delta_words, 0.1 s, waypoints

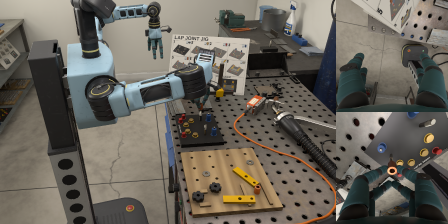R 125 668 1154, -10 99 7, -64 -1 -77, 13, tips 18 -14 130, 19 15 131, -19 6 128, -19 -7 128. L -74 570 1526, 0 100 0, 27 0 -96, 112, tips 19 66 131, 19 -66 131, -19 -66 131, -19 66 131. Base. Camera 777, -1 53 85, 100 1 0

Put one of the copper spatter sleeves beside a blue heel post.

R right 1 down 3 away 1 tipaway 0 close 13t500509497i500486495m500496498r500504498 L up 1 near 1 tipaway 0 B500500500
